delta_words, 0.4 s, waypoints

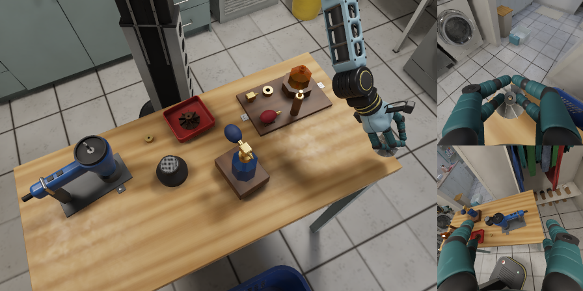R -603 413 459, 52 60 -61, -86 34 -39, 112, tips 19 -66 131, 19 66 131, -19 66 131, -19 -66 131. L 432 718 378, 66 67 -34, -45 0 -89, 0, tips 19 10 128, 19 -6 127, -19 -16 130, -19 17 131. Base. Camera 824, -3 89 46, 100 4 0

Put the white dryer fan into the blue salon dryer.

R right 0 tipaway 0 L left 35 up 117 near 3 cw 13 open 1t500500500i500501499m500512495r500487495 B500500500
